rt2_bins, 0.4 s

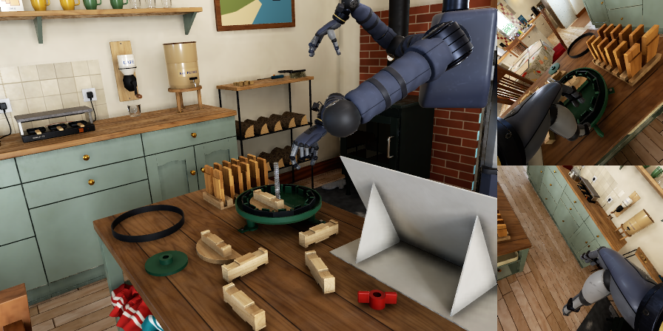R 530 -303 489, 0 0 -100, 100 0 0, 96, tips 15 -12 123, 21 106 124, 4 106 125, -13 107 122, -28 104 102. L 470 182 152, 5 -4 -100, -70 -72 -1, 43, tips 15 -18 124, 24 -75 126, 6 -75 126, -10 -40 66, -21 -40 60. Base. Camera 62 1389 560, 44 -85 -30, -90 -44 -7

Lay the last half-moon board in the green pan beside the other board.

0 128 128 128 128 128 128 0 128 128 128 128 128 128 128 128 128 128 128 128 128 128 128 102 168 127 129 129 134 140 128 128 128 128 127 128 128 127 128 128 128 128 128 128 128 128 128 128
